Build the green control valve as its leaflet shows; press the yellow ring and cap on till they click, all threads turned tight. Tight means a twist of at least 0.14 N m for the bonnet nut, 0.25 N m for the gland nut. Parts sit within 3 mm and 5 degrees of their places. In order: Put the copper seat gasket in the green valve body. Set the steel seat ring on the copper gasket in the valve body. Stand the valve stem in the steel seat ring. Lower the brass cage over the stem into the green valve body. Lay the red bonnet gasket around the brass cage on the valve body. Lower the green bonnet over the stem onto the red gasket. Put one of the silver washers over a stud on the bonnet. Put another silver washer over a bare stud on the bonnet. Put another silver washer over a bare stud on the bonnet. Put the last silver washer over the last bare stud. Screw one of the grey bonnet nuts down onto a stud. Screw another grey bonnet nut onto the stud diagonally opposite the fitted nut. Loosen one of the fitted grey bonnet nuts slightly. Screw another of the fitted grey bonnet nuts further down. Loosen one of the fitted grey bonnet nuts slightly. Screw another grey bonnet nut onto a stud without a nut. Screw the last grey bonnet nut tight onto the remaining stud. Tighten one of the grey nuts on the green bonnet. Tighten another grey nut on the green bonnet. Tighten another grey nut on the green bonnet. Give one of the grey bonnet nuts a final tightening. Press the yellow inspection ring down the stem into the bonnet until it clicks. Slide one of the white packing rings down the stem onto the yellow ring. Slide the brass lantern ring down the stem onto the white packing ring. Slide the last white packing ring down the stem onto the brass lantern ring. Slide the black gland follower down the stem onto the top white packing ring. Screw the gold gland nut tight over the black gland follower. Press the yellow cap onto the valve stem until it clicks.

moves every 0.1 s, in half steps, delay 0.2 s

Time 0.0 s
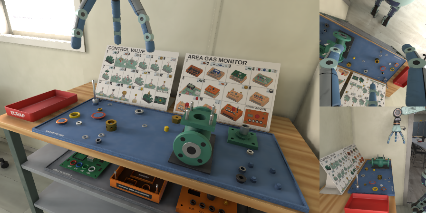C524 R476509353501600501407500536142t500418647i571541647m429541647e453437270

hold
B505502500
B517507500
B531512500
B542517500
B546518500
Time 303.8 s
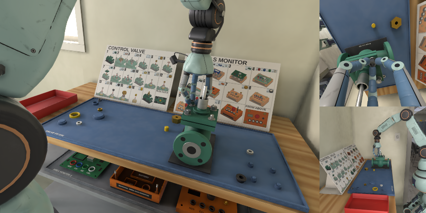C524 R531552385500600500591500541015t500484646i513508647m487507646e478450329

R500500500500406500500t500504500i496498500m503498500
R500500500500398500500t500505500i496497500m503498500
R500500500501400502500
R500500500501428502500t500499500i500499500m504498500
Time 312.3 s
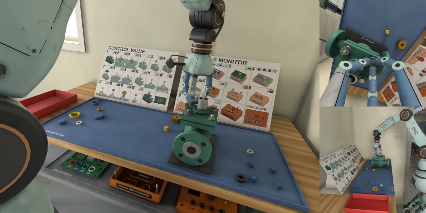C524 R531553385500600500549500587012t500485646i513507646m489506645e478451329

R500498500500558500500t500502499i497498499m503499499
Rt500499500i501501500m499501500
R499500503500484500500t500497500i503502500m497502500
R499500503500454500500t500495500i504502500m496502500
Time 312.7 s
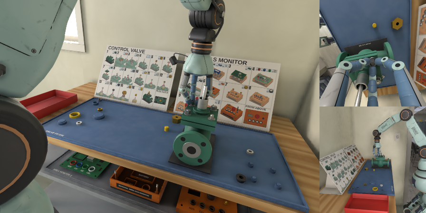C524 R531553385500600500591500542013t500484646i513507646m489506645e478451329

R500500500500426500500t500494500i505503500m494504500
R499500498500406500500t500503501i497498501m502499501
R500500500500398500500t500507500i497498500m502499501
R500500500501400502500t500505500i496498500
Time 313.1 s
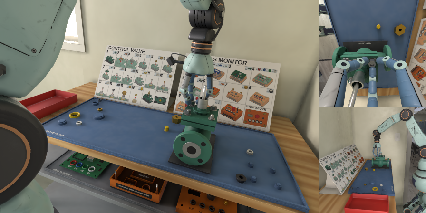C524 R531553386500600500573500568023t500479646i517510646m484509645e478451329

R500500500501426502500t500501500m504498500
R500500500500464500500t500503498i496498498m503498498
R500500500500520500500t500507497i491495496m508495496
R500500500500566500500t500508497i490494495m508495495
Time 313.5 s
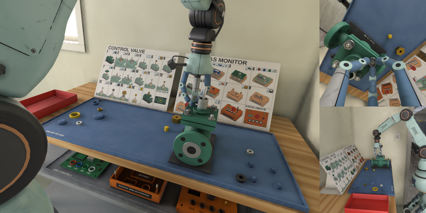C524 R531553385500600500513500599016t500483647i514508647m487508647e478451329

R500500500500592500500t500507497
R500500500499600498500t500508497i490494495m509495495
R500500500499600498500t500509496i489494494m510495494
R500500500500590500500t500507497i491495496m508496496
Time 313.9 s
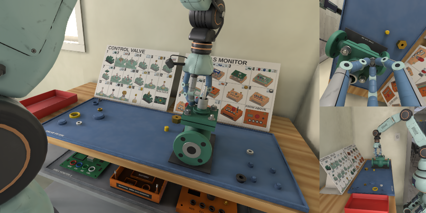C524 R531553385500600500541500591013t500485646i513508646m488507646e478451329

R500500500500558500500t500502499i497498499m503498499
Rt500499500i501500500m499501500
R501500502500484500500t500497500i503502500m497502500
R501500502501454502500t500495500i505503500m496502500
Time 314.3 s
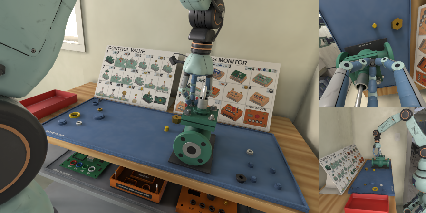C524 R531553385500600500591500542013t500485646i513508646m488507646e478450329

R500500500500426500500t500493500i506503500m494504500
R500500500500406500500t500504500i497498500m503499500
R500500500500396500500t500505500i497498500m503498500
R500500500500400500500i496498500
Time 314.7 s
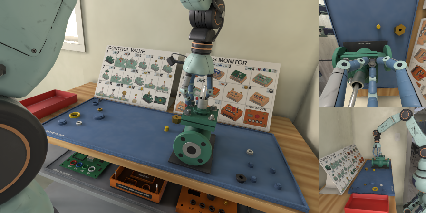C524 R531553385500600500574500568023t500479646i517510646m484509646e478451329

R500500500500428500500t500499500m503498501
R500500500500460500500t500501499m501500500
R500500500500482500500t500506498i494496497m505497497
Rt500510496i489493494m510495494
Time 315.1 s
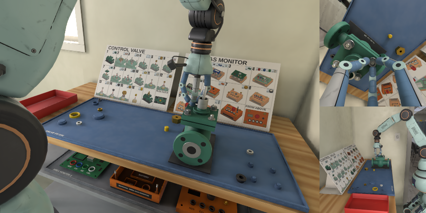C524 R531553385500600500514500599017t500483647i514509647m487507646e478451329

Rt500507497i491494495m507496496
hold
R500500500500506500500
R500500500500536500500
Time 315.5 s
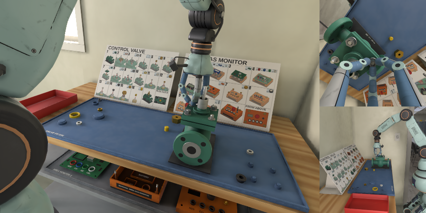C524 R531553385500600500506500600013t500485646i513508646m489507645e478451329

R500498500500572500500
R500498500500592500500
R500500500500600500500t500507497i491495495m508495496
R500500500500598500500t500509496i489494494m509495495
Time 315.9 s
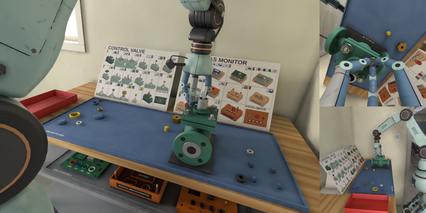C524 R531553385500600500542500591013t500485646i513508646m488507645e478451329

R500498500500588500500t500507497i491495496m508496496
R501498502500558500500t500502499i497498499m503499499
R501500502t500499500i501500500m499501500
R501500502500484500500t500497500i503502500m497502500
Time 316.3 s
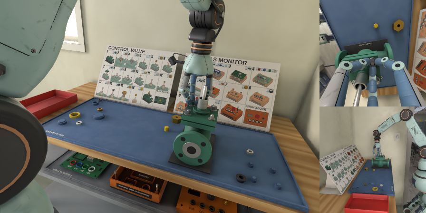C524 R531553385500600500590500544013t500485646i512508646m488507646e478451329

R500500500500454500500t500495500i505503500m496503500
R500500500500424500500t500494500i506503500m494504500
R500500500500404500500t500504501i497498501m502498501
R500500500500396500500t500504501i497498501m502498501
